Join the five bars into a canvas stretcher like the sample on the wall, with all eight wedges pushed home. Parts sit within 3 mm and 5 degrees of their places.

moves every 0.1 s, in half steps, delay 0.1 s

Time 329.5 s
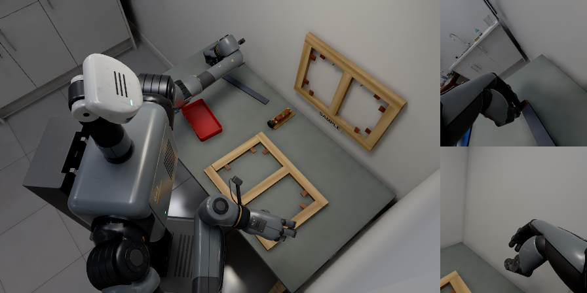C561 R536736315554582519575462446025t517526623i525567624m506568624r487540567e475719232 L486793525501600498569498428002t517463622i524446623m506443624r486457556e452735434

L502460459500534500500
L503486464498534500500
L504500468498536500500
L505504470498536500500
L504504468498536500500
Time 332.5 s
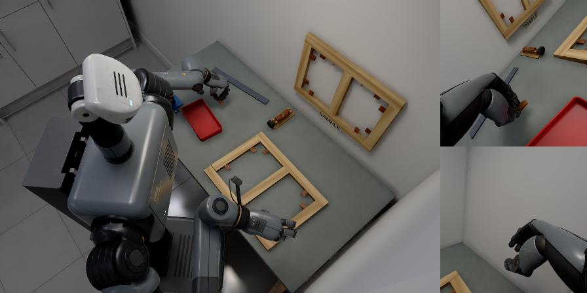C561 R536736315554582519575462446025t517526623i525567624m506568624r487540567e475719233 L491787471500600496404499471002t517463622i524446623m506443624r486457556e393708428

L501498469498534500500e502488511
L504498468498536500500e504496507
L505498464498536500500e505502503
L505500462498536500500e504510499
L505500456499536498500e504516493
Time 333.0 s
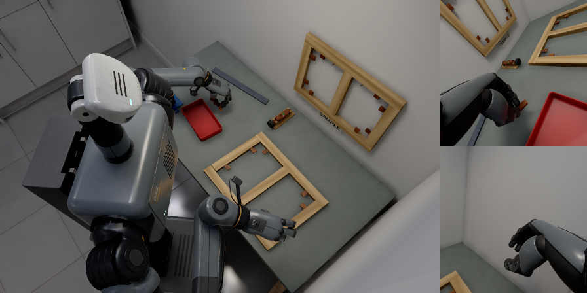C561 R536736315554582519575462446025t517526623i525567624m506568624r487540567e475719233 L492787462500600496400500503002t517463622i524446623m506443624r486457556e394706430

L504498450499534498500e503520486
L504498441498532500500e503528478
L506500434498532500500e503524480
L507500428498530500500e502510492
L507500421496530499500
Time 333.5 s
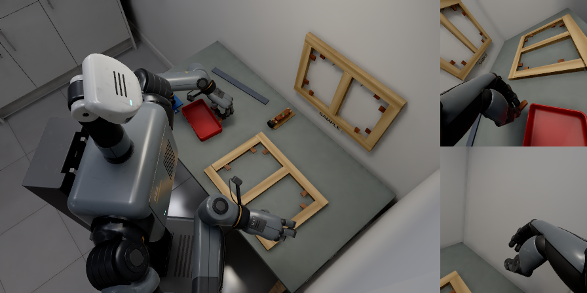C561 R536736315554582519575462446025t517526623i525567624m506568624r487540567e475719233 L493787446500600496406501535002t517463622i524446623m506443624r486457556e394711425

L507500413496528499500
L508500407498528500500
L510500400498528500500
L509500395498526500500
L510500393498526500500
